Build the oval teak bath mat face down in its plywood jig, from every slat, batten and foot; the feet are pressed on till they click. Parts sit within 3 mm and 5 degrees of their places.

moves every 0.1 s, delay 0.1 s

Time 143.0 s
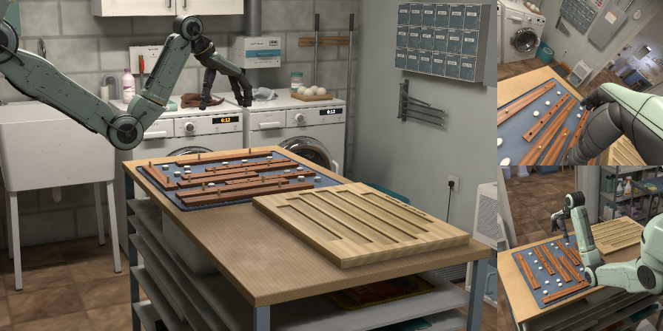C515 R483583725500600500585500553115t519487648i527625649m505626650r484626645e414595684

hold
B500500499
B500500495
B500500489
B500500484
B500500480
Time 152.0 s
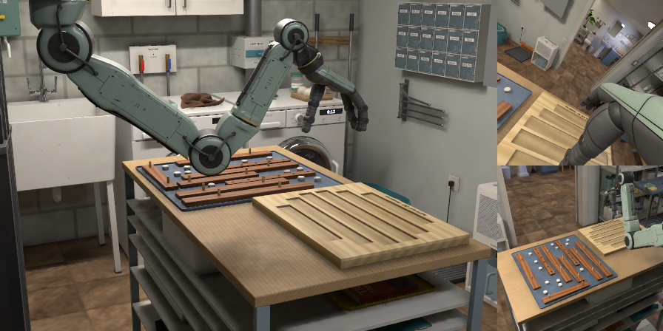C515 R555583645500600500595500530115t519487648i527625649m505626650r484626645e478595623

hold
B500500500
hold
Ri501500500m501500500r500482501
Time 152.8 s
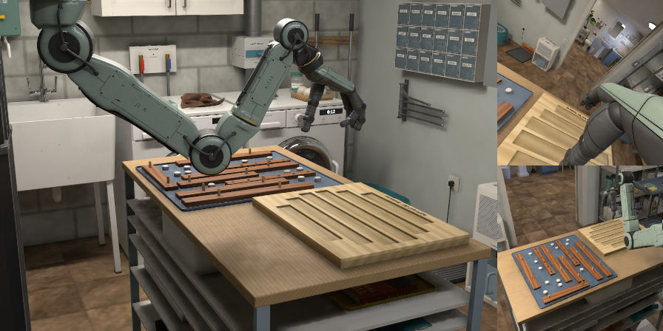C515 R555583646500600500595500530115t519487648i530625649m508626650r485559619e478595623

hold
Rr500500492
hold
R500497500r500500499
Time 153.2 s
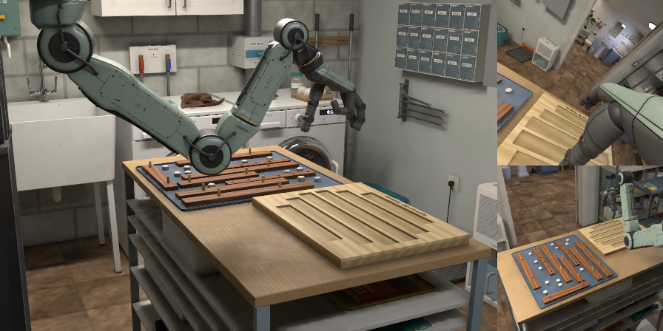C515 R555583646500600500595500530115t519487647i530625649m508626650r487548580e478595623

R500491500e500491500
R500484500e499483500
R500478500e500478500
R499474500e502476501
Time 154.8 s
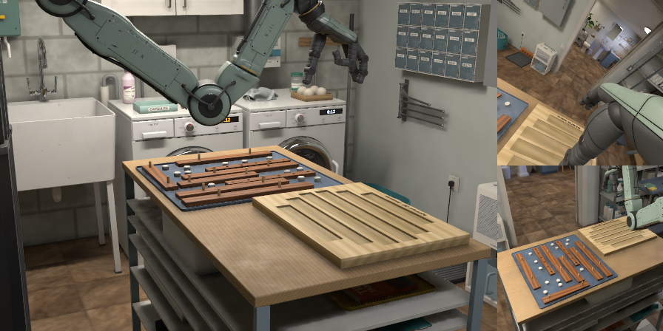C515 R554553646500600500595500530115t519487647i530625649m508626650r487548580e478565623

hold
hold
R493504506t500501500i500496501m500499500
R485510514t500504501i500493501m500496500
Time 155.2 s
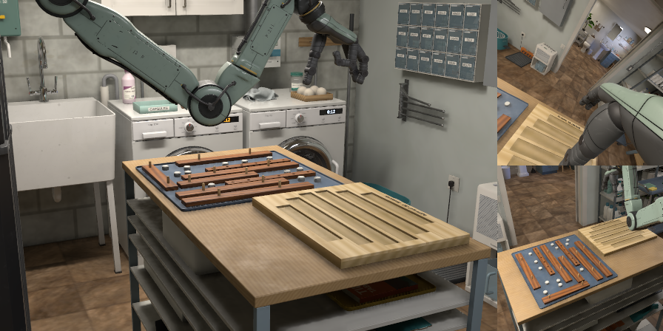C515 R554553646500600500595500530115t519487647i530625649m508626650r487548580e478565623

R477516523t500507501i501490501m500492500
R471520528500499500500t500510501i501490500m500490500
R466522531500498500500t500511500i500490499m500489500
R464523530t500511500i500490500m500489500
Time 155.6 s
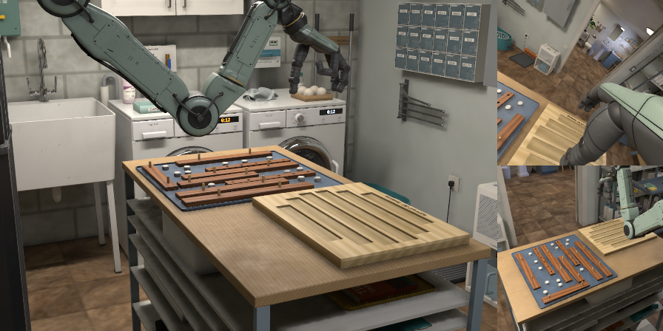C515 R543561657500600500595500531099t520496649i531612650m508616650r487548580e470572628

R464524529500498501500t500510500i500490500m500489500
R463524529t500510500i500490500m500489500
R462523528500499500500t500511500i500489500m500489500
R462523528500498500500t500511500i500489500m500489500
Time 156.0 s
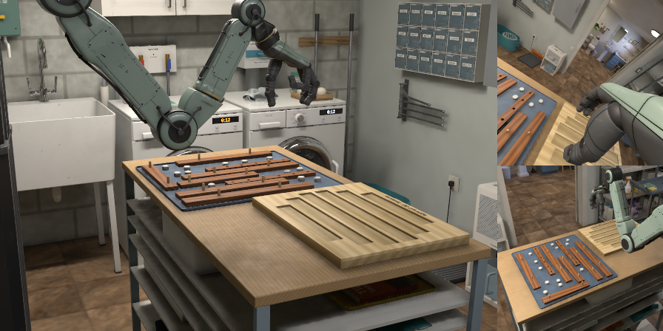C515 R527572670500600500594500533073t520509649i531599650m508602650r487548580e456582634

R461523527t500510500i500495500m500489500
R460523525500499501500t500509500i500495500m500495500
R460523524500499501500t500502500m500496500
R459523524500498501500t500503500
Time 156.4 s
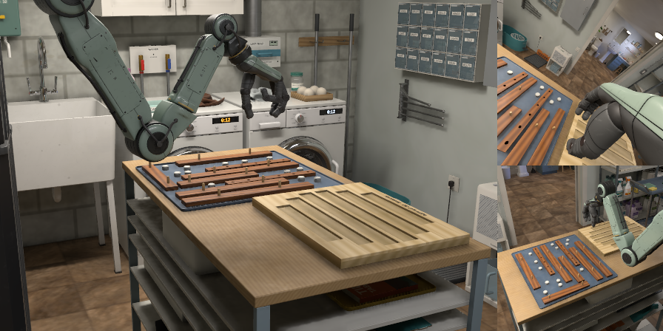C515 R509582682500600500594500535051t520521649i531591650m508591650r487548580e440590636

R458522524t500503500i500498500m500497500r500500499
R458522523t501513498i499493499m500493498r500500497
R457522521501498500500t500501500i500500499m500499500r499500500
R457522520i500502500m500502500r500500501
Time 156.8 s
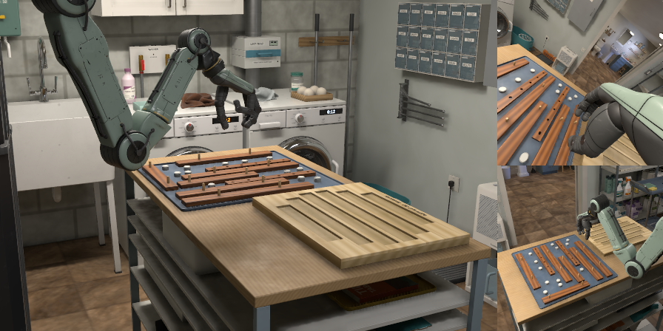C515 R490592693500600500593500537038t520528648i530585650m508586649r487548578e425596635

R456522520500499501500t499494501
R456522520500499501500
R456521519500498501500
R456521518
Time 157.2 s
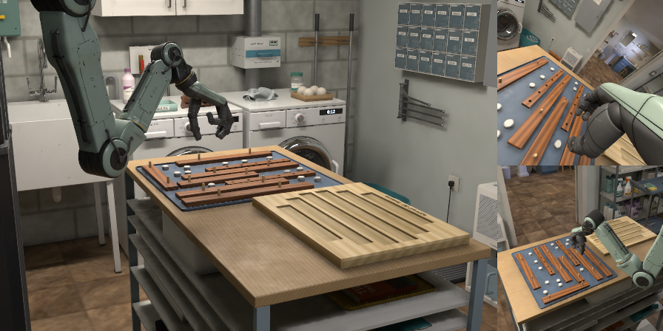C515 R471602702500600500592500539047t519524649i531589650m508589649r487548580e412599629

R455521517
R454522516501498501500
R455522515
R457524514500499501500
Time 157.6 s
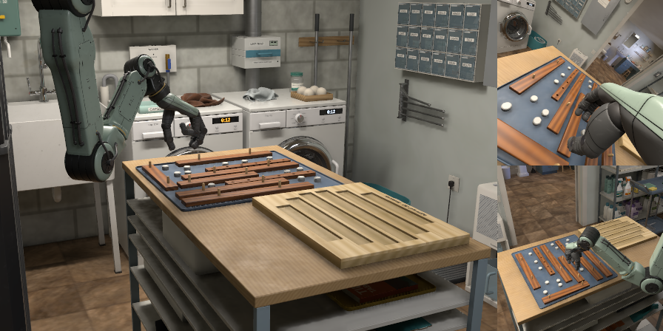C515 R450612710500600500591500541047t519523649i531589650m508589649r487548580e405601624

R463526512
R471527509500499501500
R484523505
R496516502
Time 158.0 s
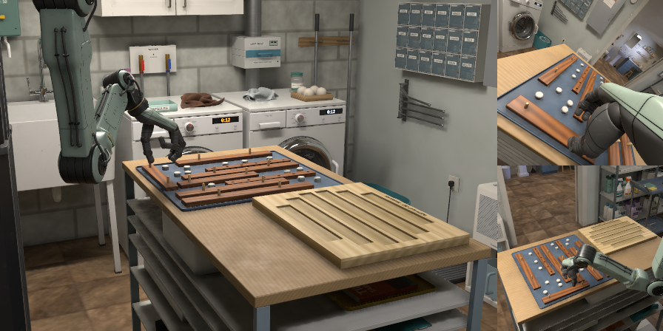C515 R435623714500600500591500542047t519523649i531589650m508589649r487548580e401602621

R500508500
hold
hold
hold
R501510499
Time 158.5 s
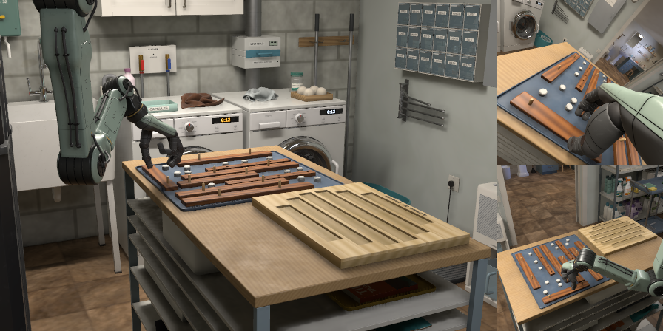C515 R435626715500600500591500542047t519523649i531589650m508589649r487548580e401602619

R502519499
R501518499
R500512500
R500508500
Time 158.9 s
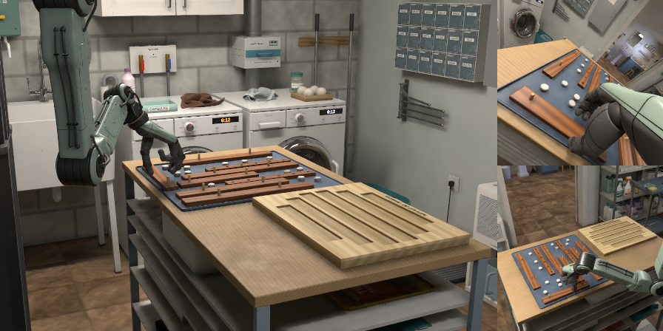C515 R435632714499600500591501542047t519523649i531589650m508589649r487548580e401602617

R501505500
R504503502
R506501503
R508500504
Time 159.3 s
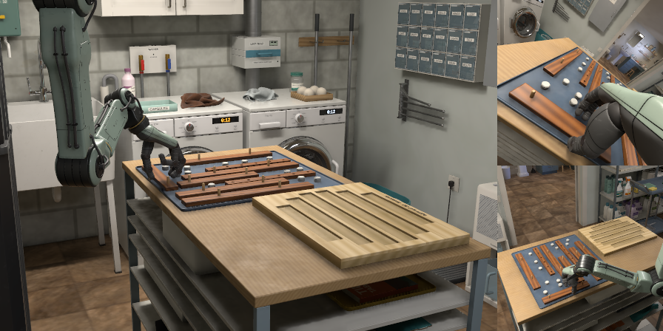C515 R436635715500600500591500542047t519523649i531589650m508589649r487548580e401602616

R508500504
R504501502
R501502500
R501504500
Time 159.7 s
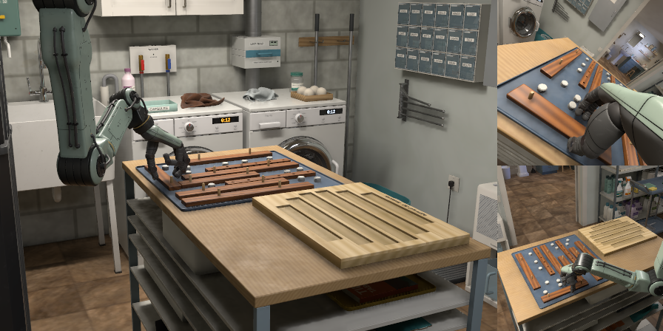C515 R439635716499600500591501542048t519523649i531589650m508589649r487548580e401602618

R501505500
R500504500
R500504500500500500500
Rm500502502
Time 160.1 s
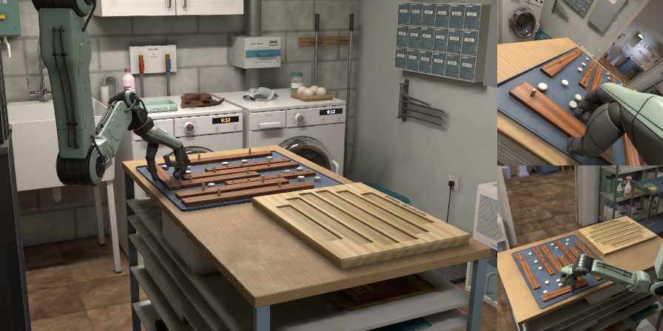C515 R439637716500600500591500542047t519523649i531589650m508588649r487548580e401602617

hold
Rm500502501
Rt500502500m500499500
Rt500505500i500496500m500495500
R500501500t500506500i500495500
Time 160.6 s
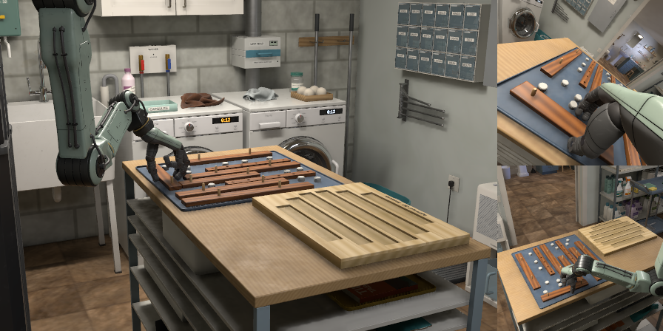C515 R439637716500600501591499542047t519523649i531589650m508589650r487548580e401602617

Rt500501500i500495500m500494500
R500500500t500498500i500495500m500494500
Ri501500500m500494500
Rt500508499i500499500m500498499
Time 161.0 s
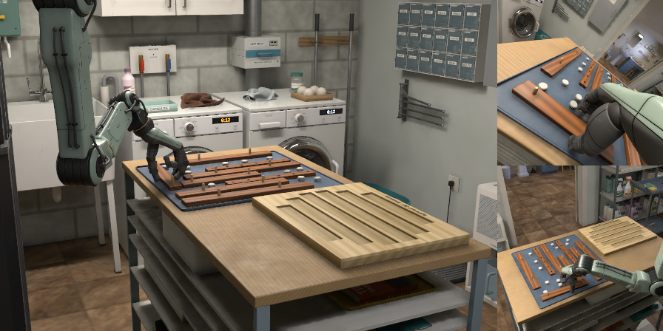C515 R439637716500600500591500542039t519525649i531584650m508583650r487548580e401602617

Rt501517497i499496499m500498498r500500497
Rt502523495i499492498m500495497r500500496
R500493499t501518496m500492497
R500483499t501518496i499490498m500490497r500500496
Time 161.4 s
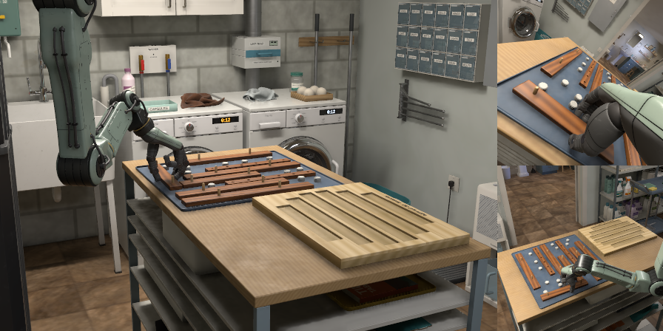C515 R439637716500600500591500542035t519529649i531584650m508583650r487548577e401602617

R506471497
R515462493m499490497r500500497
R528466487t502518496i499491498r500501497
R539477480499500499500
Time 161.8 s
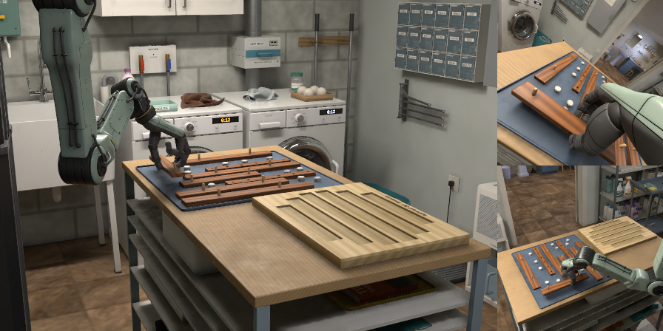C515 R442625715500600501591500542035t519529649i531583650m509582650r487548573e402602620

R545487477r500501497
R547494476500500499500
R547498476r500501497
R547500476
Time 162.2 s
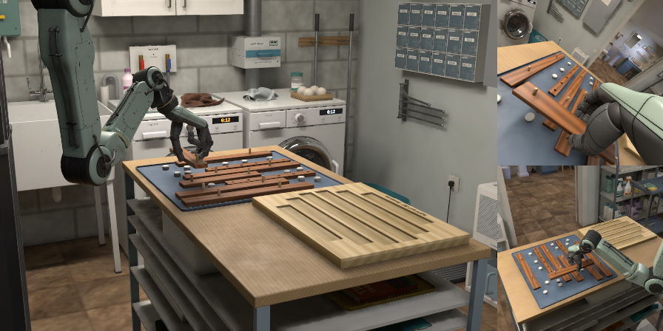C515 R461618705500600500591500542035t519529649i531583650m508582650r487550570e404602619

R548500476500500498500
R548500476m500491497r499502499
R548500476499501498500
R548500477
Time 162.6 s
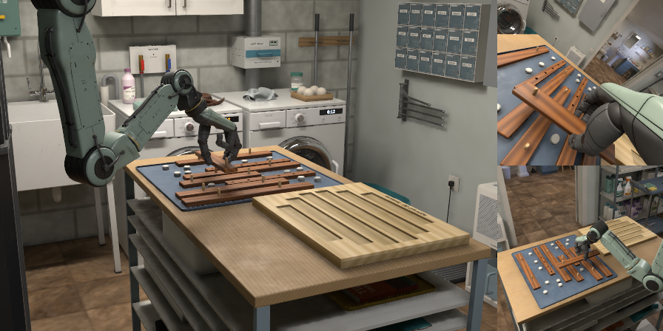C515 R482618694501600500591499542035t520529649i531583650m508582650r487551567e407602618

R547499477500500498500
R548499476
R548500476
R547500477500501498500
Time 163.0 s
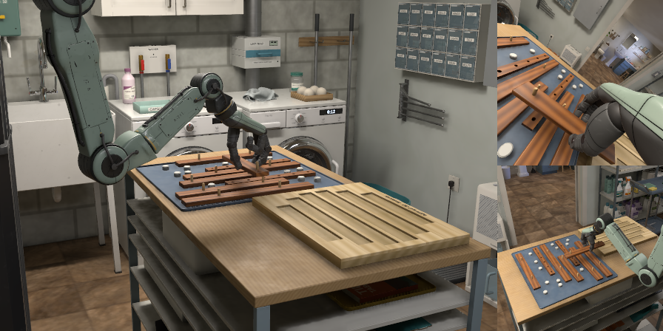C515 R504618683503600500591498542035t520529649i531583650m508582650r486552567e415600621

R547499477
R547499476
R548500476499500498500
R548500477
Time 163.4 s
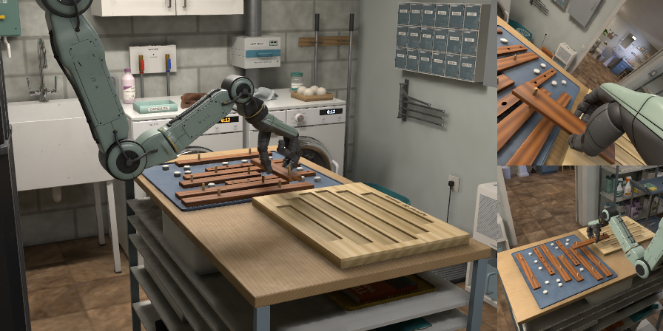C515 R525618672504600500591497542035t520529649i531583650m508582650r486552567e427598622

R547499477
R547499477
R548500477500501498500
R547500477
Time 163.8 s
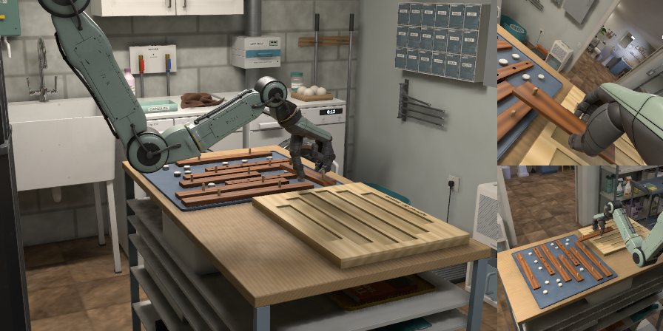C515 R547618661505600499591496542035t520529649i531583650m508582650r486552567e442593622

R547499477500500498500
R548499477
R548499477
R547499478500500498500
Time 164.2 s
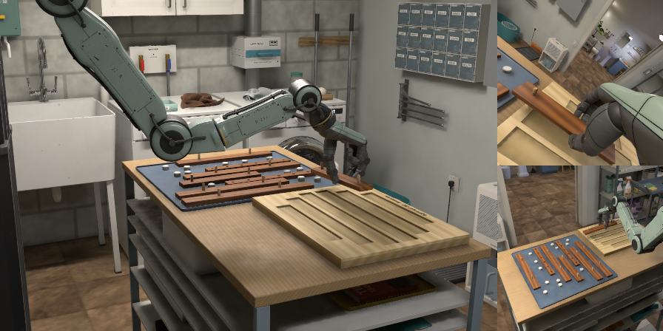C515 R568618650506600499591495542035t520529649i531583650m508582650r486552567e457584619

R544500480
R540501481500501498500
R536502483
R529505487
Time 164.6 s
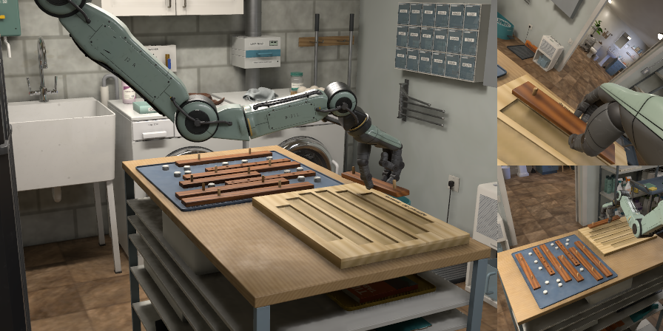C515 R588619639507600499591494542035t520529649i531583650m508582650r486552567e473571616

R524508490
R519510493
R511511497
R503512500
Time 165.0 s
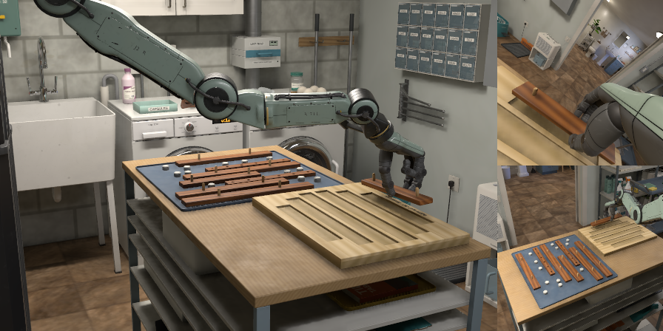C515 R599622634508600499591494541035t520529649i531583650m508582650r486552567e484558613

R499508502
hold
R500500502500500499500
hold
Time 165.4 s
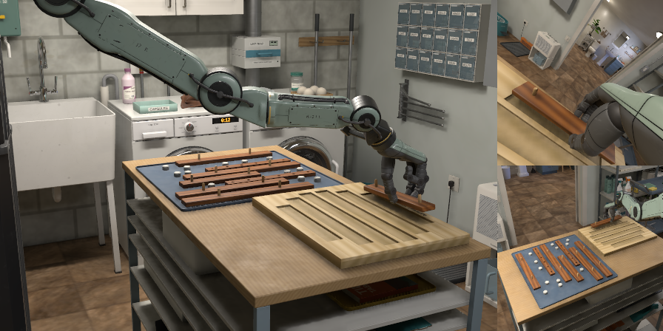C515 R600626633508600499591493541035t520529649i531583650m508582650r486552567e485556613

hold
R499491499501499501500
R499484498502498501500
R500482498502498501500
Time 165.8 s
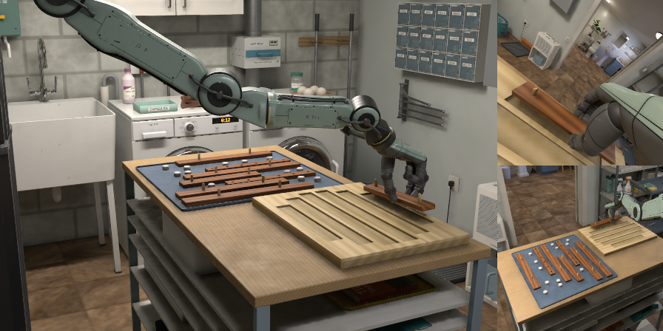C515 R600624634508600499591493542035t520529649i531583650m508582650r486552567e485557613

R499485498502498501500
R500490499501498501500
hold
hold
